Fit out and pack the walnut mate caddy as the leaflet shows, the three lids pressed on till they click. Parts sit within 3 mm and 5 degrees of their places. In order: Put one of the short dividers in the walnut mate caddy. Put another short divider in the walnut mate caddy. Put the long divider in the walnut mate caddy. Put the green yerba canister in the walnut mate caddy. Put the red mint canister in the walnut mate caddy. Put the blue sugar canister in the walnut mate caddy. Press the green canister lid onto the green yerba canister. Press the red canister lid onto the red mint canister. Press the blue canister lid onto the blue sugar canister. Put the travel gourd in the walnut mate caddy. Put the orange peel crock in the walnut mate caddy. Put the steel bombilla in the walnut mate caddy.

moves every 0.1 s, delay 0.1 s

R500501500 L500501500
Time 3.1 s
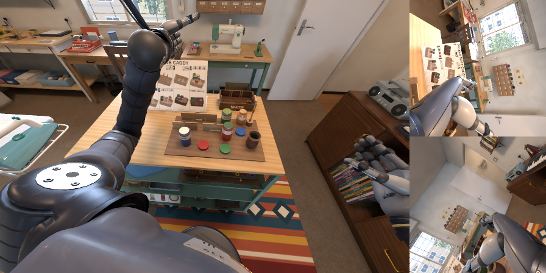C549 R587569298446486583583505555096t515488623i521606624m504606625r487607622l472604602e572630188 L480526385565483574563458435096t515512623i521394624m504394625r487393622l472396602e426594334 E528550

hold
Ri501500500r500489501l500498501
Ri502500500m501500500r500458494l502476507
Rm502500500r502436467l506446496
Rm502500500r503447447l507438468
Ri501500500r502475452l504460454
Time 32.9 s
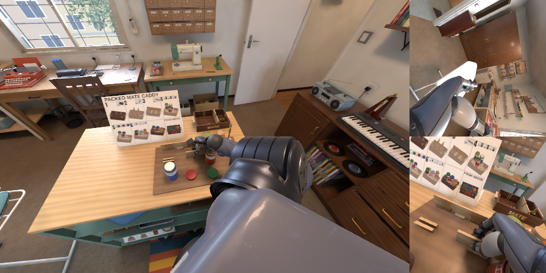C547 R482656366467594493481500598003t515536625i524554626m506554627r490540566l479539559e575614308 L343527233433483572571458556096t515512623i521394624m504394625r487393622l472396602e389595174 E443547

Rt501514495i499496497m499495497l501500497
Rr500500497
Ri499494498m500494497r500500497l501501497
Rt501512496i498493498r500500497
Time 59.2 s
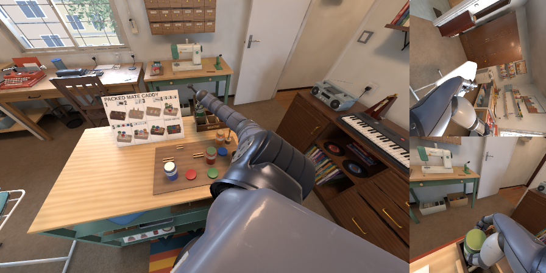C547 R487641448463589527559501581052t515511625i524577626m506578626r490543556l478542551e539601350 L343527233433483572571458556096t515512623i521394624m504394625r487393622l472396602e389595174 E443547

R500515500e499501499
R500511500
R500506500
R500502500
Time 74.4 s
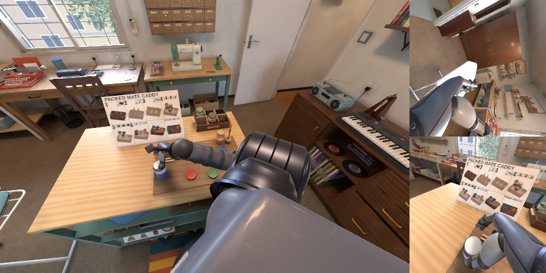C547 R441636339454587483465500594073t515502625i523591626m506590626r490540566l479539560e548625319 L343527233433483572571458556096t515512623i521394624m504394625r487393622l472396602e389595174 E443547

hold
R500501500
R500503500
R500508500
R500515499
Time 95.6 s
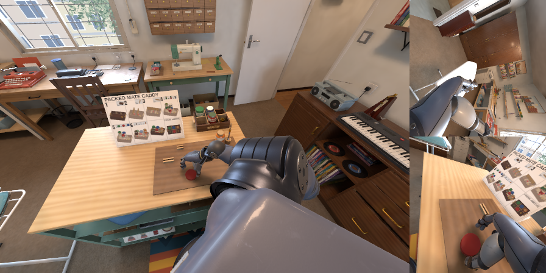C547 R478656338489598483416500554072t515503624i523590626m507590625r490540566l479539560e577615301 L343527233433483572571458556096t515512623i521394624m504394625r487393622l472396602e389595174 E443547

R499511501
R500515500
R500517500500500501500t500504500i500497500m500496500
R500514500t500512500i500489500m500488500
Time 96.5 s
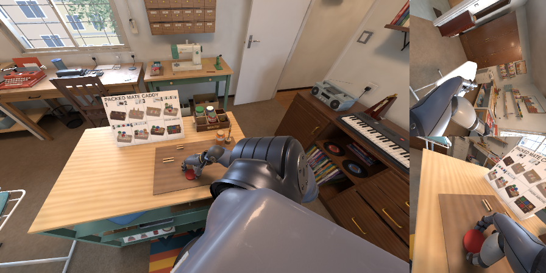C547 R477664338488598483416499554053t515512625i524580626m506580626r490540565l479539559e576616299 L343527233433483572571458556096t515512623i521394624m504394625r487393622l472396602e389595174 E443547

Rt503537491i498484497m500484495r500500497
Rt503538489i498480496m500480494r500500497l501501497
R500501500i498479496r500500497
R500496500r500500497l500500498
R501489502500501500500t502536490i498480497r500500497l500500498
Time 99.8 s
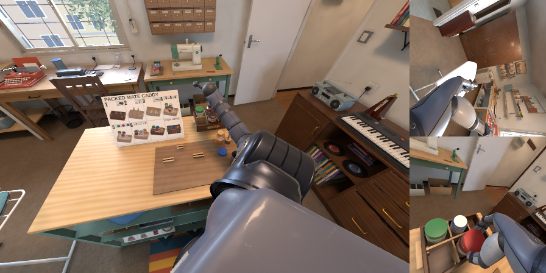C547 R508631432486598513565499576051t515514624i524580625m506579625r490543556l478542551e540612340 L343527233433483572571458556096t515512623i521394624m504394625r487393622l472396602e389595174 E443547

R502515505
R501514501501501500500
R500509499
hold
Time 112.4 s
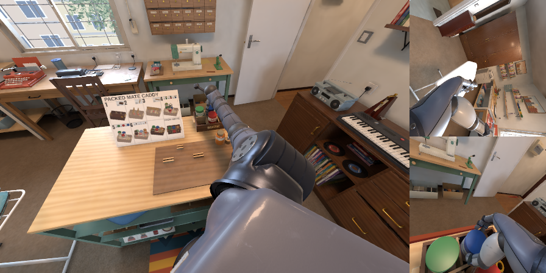C547 R504642452482598512549498587059t516509624i524583625m505583625r490543556l478542550e531604349 L343527233433483572571458556096t515512623i521394624m504394625r487393622l472396602e389595174 E443547

Rr500498507l501498506
Rt499500500r500499504l500499503
R500499500r500501504
R500494500r500500502l500500502
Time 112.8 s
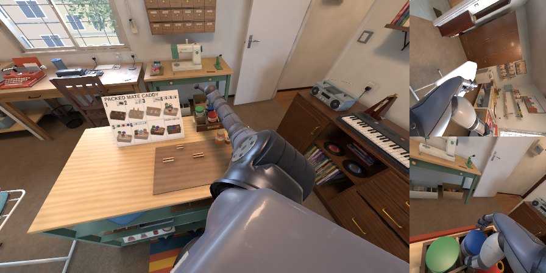C547 R504642452482598512549498587071t516503624i524589625m506589625r490541562l479540556e531604349 L343527233433483572571458556096t515512623i521394624m504394625r487393622l472396602e389595174 E443547

R500488499r500500502
R503481492500497499500t500501500e515497499
R506476482499493499500i500499500r500499502l501499503
R511475469498489498500l500500502
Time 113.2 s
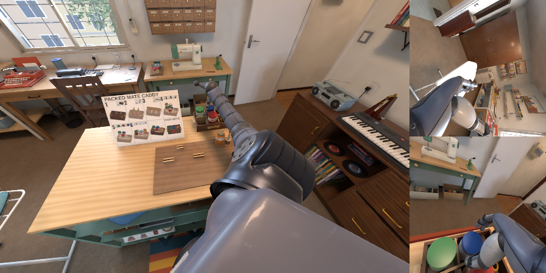C547 R505637451482598512548498588070t515504624i524589625m506589625r490541564l478540557e534603349 L343527233433483572571458556096t515512623i521394624m504394625r487393622l472396602e389595174 E443547

R515476459498486498500
R516479453498485497500
R516483450498484497500l501500500
R516486449498484497500
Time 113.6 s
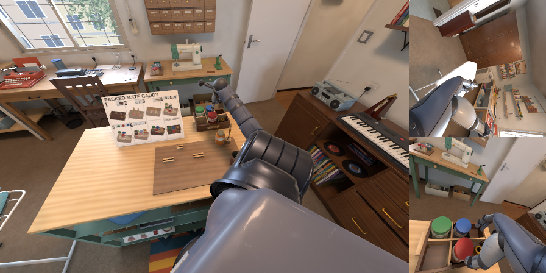C547 R511625432484599507528498596069t515504624i524588625m506589625r490540566l478540559e550607341 L343527233433483572571458556096t515512623i521394624m504394625r487393622l472396602e389595174 E443547

R517488449498485497500
R517491449499485497500
R518493448499485497500
R518495448498485497500
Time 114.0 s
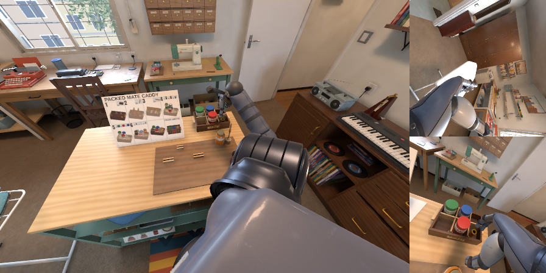C547 R519620409488599503505498600069t515504624i524588625m506589625r490540566l479539559e563611327 L343527233433483572571458556096t515512623i521394624m504394625r487393622l472396602e389595174 E443547

R518497448498484496500
R518500448499484496500
R517503447500485497500
R517507447500485497500
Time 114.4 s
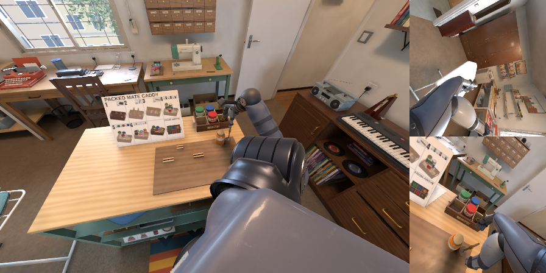C547 R525618389492600500484499599069t515504624i524588625m506589625r490540566l479539559e572615310 L343527233433483572571458556096t515512623i521394624m504394625r487393622l472396602e389595174 E443547

R517511448499484497500
R517518451500484497500
R516526455500485497500
R512533465500488498500
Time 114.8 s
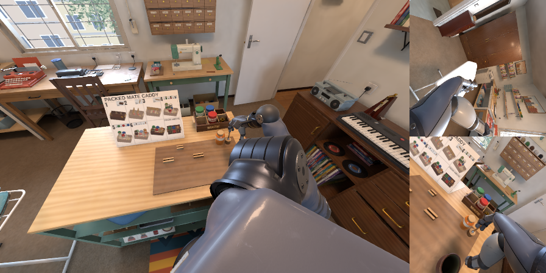C547 R534624364498600500459499591069t515504624i524588625m506589625r490540566l479539559e577617285 L343527233433483572571458556096t515512623i521394624m504394625r487393622l472396602e389595174 E443547

R508536476500491498500
R504530487500495499500
R501521496
R501511500
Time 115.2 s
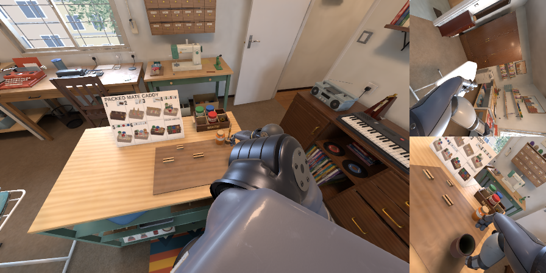C547 R537637355500600501449500586069t515504624i524588625m506589625r490540566l479539559e575616266 L343527233433483572571458556096t515512623i521394624m504394625r487393622l472396602e389595175 E443547

R501504500
hold
hold
R499506499
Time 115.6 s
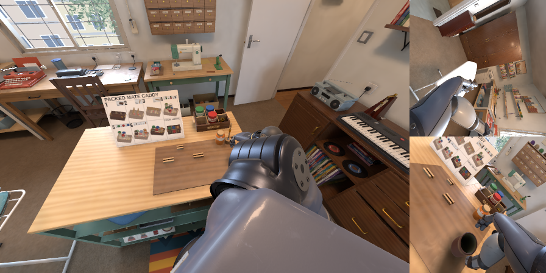C547 R537638355500600500449500586069t515504624i524588625m506589625r490540566l479539559e574617264 L343527233433483572571458556096t515512623i521394624m504394625r487393622l472396602e389595174 E443547

R498512499
R499516499
R499518500t500504500i500495500m500496500
R500516500t500512500i500487500m500488500
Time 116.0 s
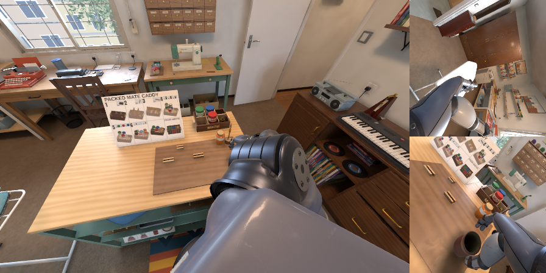C547 R536643355500600500449500586069t515504624i524588625m506589625r490540566l479539559e572617262 L343527233433483572571458556096t515512623i521394624m504394625r487393622l472396602e389595174 E443547

R500511500m500488500
Rt500510500i500495500m500494500
R500502500t500498500m500496500
Rt501512499i499494499m500495499r500500499l500500499
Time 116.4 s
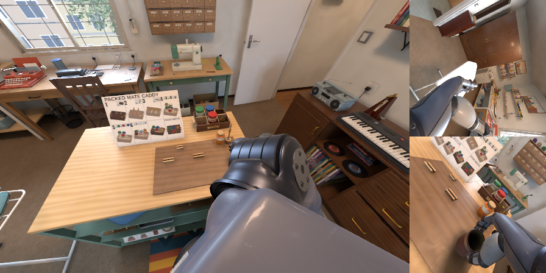C547 R536647355500600500449500586050t515513625i524579625m506578625r490540566l479539559e571618261 L343527233433483572571458556096t515512623i521394624m504394625r487393622l472396602e389595174 E443547

Rt502525495i498485498m500488497r500500497l500500497
Rt503538490i498481496m500485495
Rt503535491r500500497
R500500500t502532492m499484496r500500497l501501498
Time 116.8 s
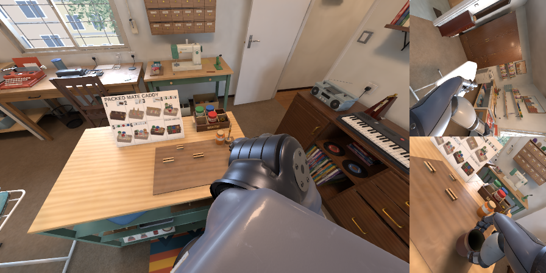C547 R536647355500600500449500586046t515515624i524577625m506577625r490540563l479539557e571618261 L343527233433483572571458556096t515512623i521394624m504394625r487393622l472396602e389595174 E443547

R499494501t502529493i498483497m499486496l501501498
R496487502500501500500t502525495i499485498m500488498r500500497l501501498
R486481508499506500500t502521496i499488498m500490498r500500497l500500498
R474476515500512500500t501517497i499489498m500492498l500500498
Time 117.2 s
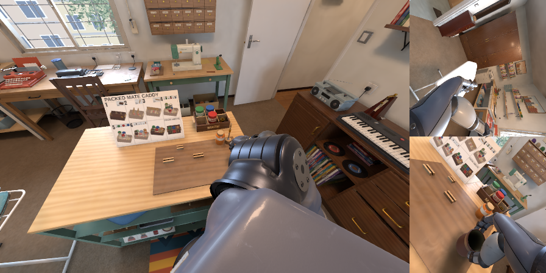C547 R535643355500600500451500587047t515515624i524577625m506576625r490540560l479540555e571618262 L343527233433483572571458556096t515512623i521394624m504394625r487393622l472396602e389595174 E443547

R465475523500516499500t501514498i499491499m500493498r500501497l500500498e496512552
R461478529500517499500t501512499i499492499m500494499l500501498e492511565
R461481533500518499500t501513498m500495499e479513571
R462483536500519499500t502516498i499491499m500494499r499501499l500501499
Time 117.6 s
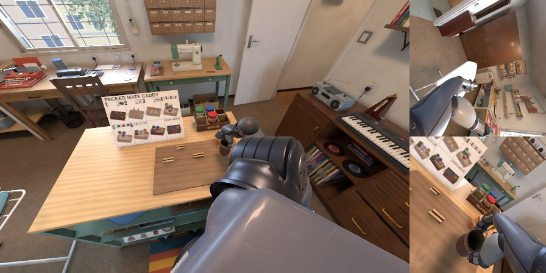C547 R520633366501600500473500596048t515513624i524576625m506576625r490541557l479541552e568624283 L343527233433483572571458556096t515512623i521394624m504394625r487393622l472396602e389595174 E443547

R464484539500519499500t502518497m500493498
R467485542500518500500t502520497i499490498m500492498r499501499
R470487544501518500500i499489498r500502499
R473489546501519499500
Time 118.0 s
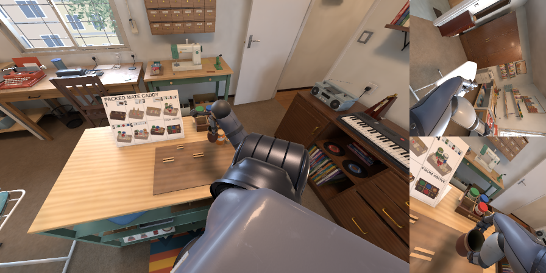C547 R505626384502600499501501600047t515514624i524577625m506576625r490542556l478542551e553626312 L343527233433483572571458556096t515512623i521394624m504394625r487393622l472396602e389595174 E443547

R476491548500519499500
R479492549500518500500e457484540
R482495550501518500500
R485498551501518500500
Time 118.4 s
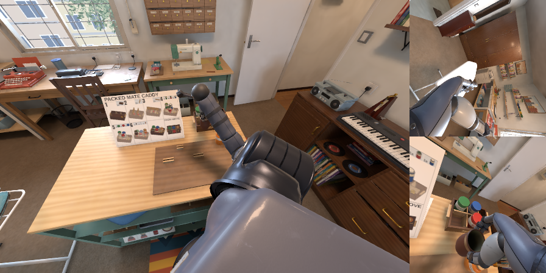C547 R494621405502600498530501595047t515514624i524577625m506576625r490543556l478542551e535620333 L343527233433483572571458556096t515512623i521394624m504394625r487393622l472396602e389595174 E443547

R490502550501518500500
R493507546500517500500
R496512536500513500500
R499516524501508500500
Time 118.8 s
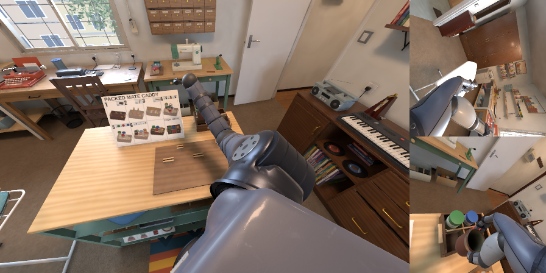C547 R491622426503600497554501584047t515514624i524577625m506576625r490543556l478542551e519610345 L343527233433483572571458556096t515512623i521394624m504394625r487393622l472396602e389595174 E443547

R500518511501504500500
R500517502
R499511499
hold
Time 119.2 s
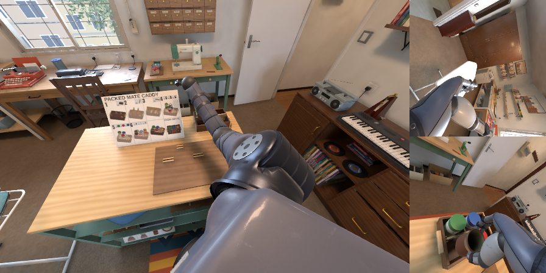C547 R491629431503600497559500581047t515514624i524577625m506576625r490543556l478542551e515607347 L343527233433483572571458556096t515512623i521394624m504394625r487393622l472396602e389595174 E443547

hold
hold
R500507498501500501500
R500514496502499502500
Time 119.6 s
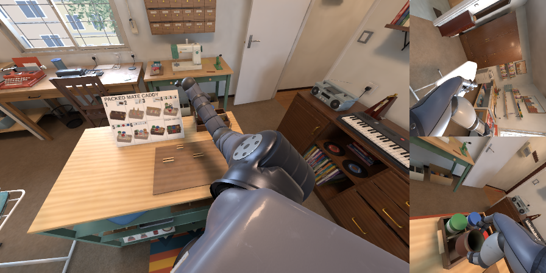C547 R490629431503600498559500581047t515514624i524577625m506576625r490543556l478542551e515608346 L343527233433483572571458556096t515512623i521394624m504394625r487393622l472396602e389595174 E443547

R500522497
R500528499501500500500
R500530500
R499527500
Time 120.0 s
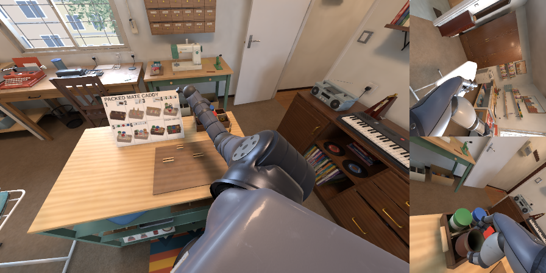C547 R490638430501600500558499581047t515514624i524577625m506576625r490543556l478542551e516612343 L343527233433483572571458556096t515512623i521394624m504394625r487393622l472396602e389595174 E443547

R500519500
R500512500
R500506500
hold
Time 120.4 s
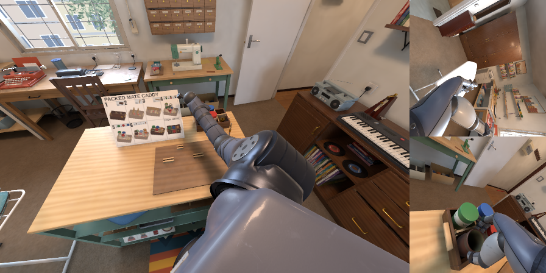C547 R490647430502600500559499581047t515514624i524576625m506576625r490543556l478542551e516614341 L343527233433483572571458556096t515512623i521394624m504394625r487393622l472396602e389595174 E443547

hold
R500501500
Rt501514498i499492499m500494498
Rt500505500i500497500m500498500
Rt500499500i500501500m500501500
Rt500498500i500502500m500502500
Rt500497500i500504500m500504500
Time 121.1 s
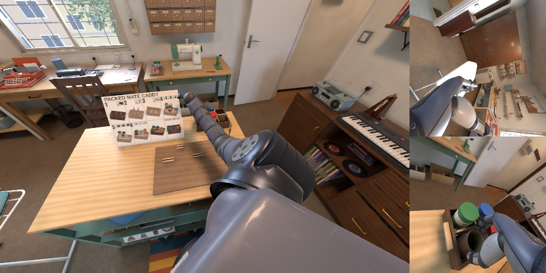C547 R490647430502600500559499581051t515512624i524578626m506577625r490543556l478542551e516614341 L343527233433483572571458556096t515512623i521394624m504394625r487393622l472396602e389595174 E443547

Rt500496500i500504500m500504500
Rt500492500i500509500m500509500r500498504l500499501
Rt500495500m500508500r500499503l501498505
Rr500498507l500499504
Rr500500504l500499503
